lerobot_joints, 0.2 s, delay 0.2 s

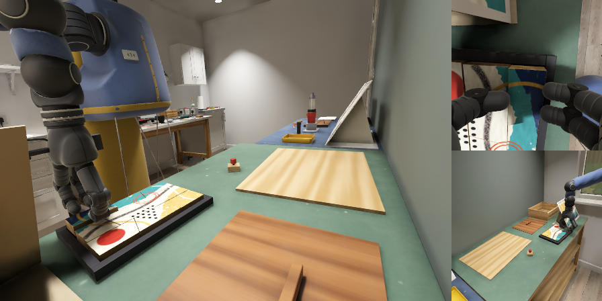R joints 102 82 -121 120 -72 -8 -42, 511 -556 38, -1 1 -100, -98 20 1, 36, tips 0 -31 159, 15 28 160, -15 28 160. Torso joints 726. Camera 929 -768 242, -43 87 -25, 90 42 -7
{"j1.pos": 102.0, "j2.pos": 82.1, "j3.pos": -121.4, "j4.pos": 120.1, "j5.pos": -72.3, "j6.pos": -8.1, "j7.pos": -41.9, "grip.pos": 24, "thumb_x.pos": 0.0, "thumb_y.pos": -31.4, "thumb_z.pos": 158.8, "index_x.pos": 15.2, "index_y.pos": 27.6, "index_z.pos": 160.0, "middle_x.pos": -15.2, "middle_y.pos": 27.6, "middle_z.pos": 160.1, "t1.pos": 725.7}

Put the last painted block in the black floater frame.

{"j1.pos": 101.4, "j2.pos": 81.9, "j3.pos": -121.5, "j4.pos": 119.8, "j5.pos": -71.5, "j6.pos": -8.5, "j7.pos": -42.1, "grip.pos": 14, "thumb_x.pos": 0.0, "thumb_y.pos": -24.3, "thumb_z.pos": 155.6, "index_x.pos": 15.2, "index_y.pos": 22.4, "index_z.pos": 158.1, "middle_x.pos": -15.2, "middle_y.pos": 21.7, "middle_z.pos": 158.0, "t1.pos": 725.8}
